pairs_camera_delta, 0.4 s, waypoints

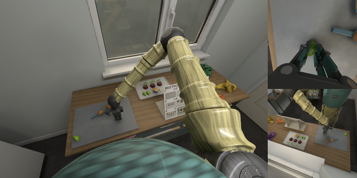R -130 232 845, 1 67 74, -18 -73 66, 21. Base. Head -15 48. Camera 821, 0 -67 -74

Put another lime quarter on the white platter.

position x=+1 y=-22 z=-24 grip=-5 | base forward=+0 left=+0 turn_left=+0.0
